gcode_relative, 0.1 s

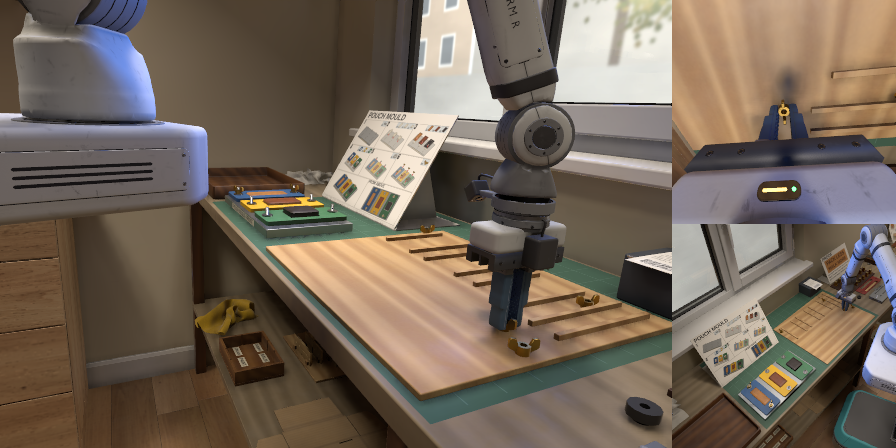R 422 -378 26, 0 0 -100, 96 -27 0, 15. Base. Camera -95 -633 270, 64 73 -24, 76 -65 5

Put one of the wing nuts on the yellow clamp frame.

G91 G1 X0.1 Y0.0 Z15.9 A0.0 B0.0 C0.0 S0.0
